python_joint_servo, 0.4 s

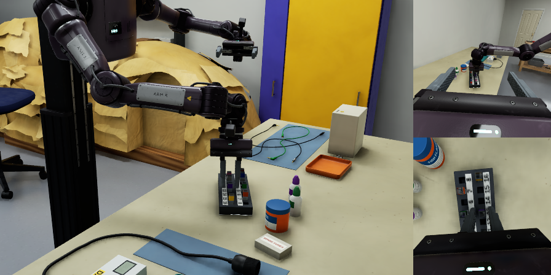R joints 42 12 -20 54 -61 -85 -42, 618 -236 50, 11 -29 -95, -93 -38 0, 25. L joints 11 73 -20 110 -26 46 -124, 482 172 332, 24 -97 -8, -97 -24 -1, 110. Torso joints 791. Camera 965 -1260 555, -36 87 -33, 92 38 2
right.servo_j([0.725, 0.206, -0.355, 0.944, -1.064, -1.484, -0.733])
right.gripper.move(0.025)
left.servo_j([0.191, 1.278, -0.348, 1.916, -0.456, 0.808, -2.160])
left.gripper.move(0.110)
torso.move(0.791)

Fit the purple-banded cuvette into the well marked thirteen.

right.servo_j([0.699, 0.098, -0.116, 1.045, -1.229, -1.725, -0.704])
left.servo_j([0.189, 1.279, -0.347, 1.916, -0.454, 0.809, -2.159])
